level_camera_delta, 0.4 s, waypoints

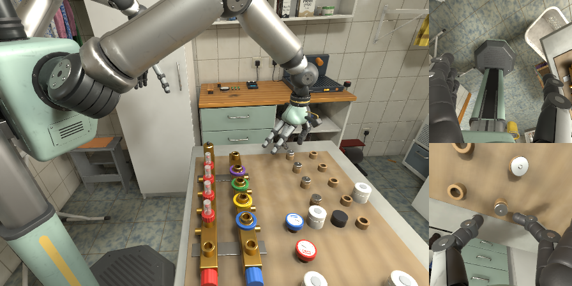R 255 409 652, 0 100 0, -90 0 -44, 44, tips 0 -35 145, 23 102 129, 0 26 146, -23 103 129. L -251 243 843, 0 100 0, 83 0 -56, 126, tips 0 76 145, 23 -74 147, 0 -74 147, -23 -74 147. Base. Camera 482, -2 52 85, 100 4 0

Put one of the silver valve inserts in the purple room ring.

R499503500500500500492t500507500i500501500m500499500r500500500 L500500500 B500500500
